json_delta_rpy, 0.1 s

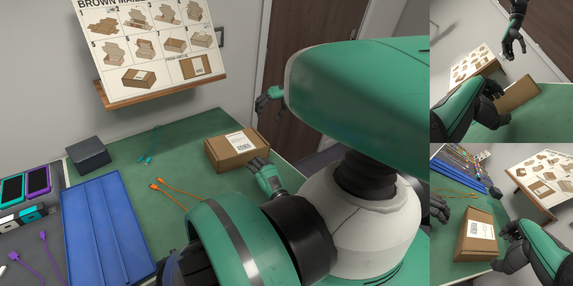R 521 -211 1013, 12 22 -97, 45 85 25, 53, tips 14 13 124, 21 80 125, 4 81 125, -13 81 121, -27 83 109. L 384 -93 899, 82 -5 -57, -57 3 -82, 41, tips 15 -19 124, 21 -75 125, 4 -75 125, -12 -75 122, -27 -78 109. Base. Camera -72 279 1502, 70 -32 -64, -43 -90 -2

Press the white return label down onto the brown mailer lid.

{}
